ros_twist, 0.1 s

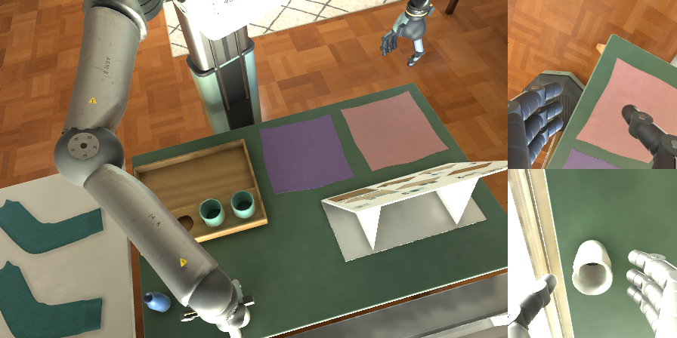R 592 -419 99, -1 0 -100, -94 34 1, 80, tips 0 -50 145, 23 49 147, 0 47 147, -23 49 147. L 272 452 154, 1 0 -100, 100 0 1, 68, tips 0 44 145, 23 -42 146, 0 -42 146, -23 -42 146. Base. Camera 733 -364 933, -45 22 -87, 57 82 -9

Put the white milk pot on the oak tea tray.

right_twist: {linear: {x: 0.001, y: 0.003, z: -0.120}, angular: {x: 0.00, y: 0.00, z: 0.00}}
right_gripper: {position: 0.074}
right_thumb: {thumb_x: 0.000, thumb_y: 0.000, thumb_z: 0.000}
right_index: {index_x: 0.000, index_y: -0.022, index_z: 0.000}
right_middle: {middle_x: 0.000, middle_y: -0.011, middle_z: 0.000}
right_ring: {ring_x: 0.000, ring_y: -0.022, ring_z: 0.000}
left_twist: {linear: {x: 0.000, y: 0.000, z: 0.000}, angular: {x: 0.00, y: 0.00, z: 0.00}}
left_gripper: {position: 0.068}
left_thumb: {thumb_x: 0.000, thumb_y: 0.000, thumb_z: 0.000}
left_index: {index_x: 0.000, index_y: 0.000, index_z: 0.000}
left_middle: {middle_x: 0.000, middle_y: 0.000, middle_z: 0.000}
left_ring: {ring_x: 0.000, ring_y: 0.000, ring_z: 0.000}
cmd_vel: {linear: {x: 0.000, y: 0.000}, angular: {z: 0.00}}
